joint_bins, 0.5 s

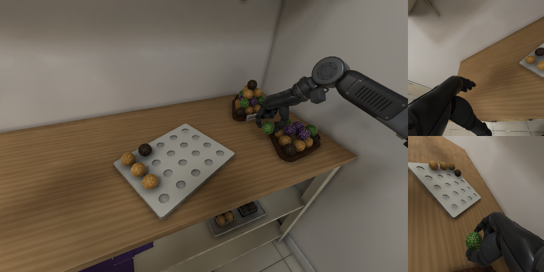R joints 101 67 -82 84 110 -70 -32, 539 -359 115, 0 0 -100, 67 74 0, 26, tips 15 17 124, 16 71 125, 6 45 63, -10 42 56, -22 41 51. L joints 149 68 -92 137 99 -111 91, 317 281 242, 0 0 -100, -88 -48 0, 96, tips 15 12 123, 21 -106 124, 4 -106 125, -13 -107 122, -28 -104 102. Torso joints 216. Base. Head -15 33. Camera 138 -23 453, 75 -21 -63, -25 -97 3

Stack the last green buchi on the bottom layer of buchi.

118 154 131 106 140 120 86 27 128 128 128 128 128 128 128 128 128 128 128 128 128 128 128 128 128 128 128 128 128 128 255 128 128 128 128 128 128 128 128 128 128 128 128 128 128 128 127 128 128 128 128 128
